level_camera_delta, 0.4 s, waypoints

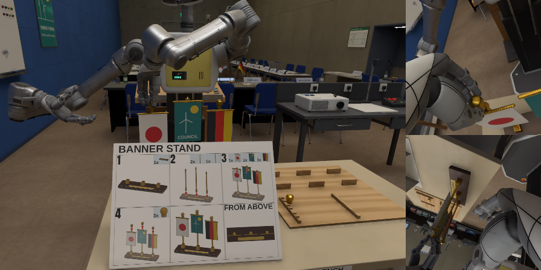R -439 216 1012, 94 -33 -8, 34 93 16, 104, tips 9 -10 133, 25 112 135, 7 113 135, -11 113 131. L -174 194 964, -1 100 0, 50 0 -87, 17, tips 16 -35 133, 25 -68 135, 7 -67 135, -11 -64 131. Base. Camera 509, 1 31 95, 100 -2 0

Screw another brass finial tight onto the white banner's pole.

R500500500 L498500501500580499485t501482494i498512496m500507497r500502500 B500500500
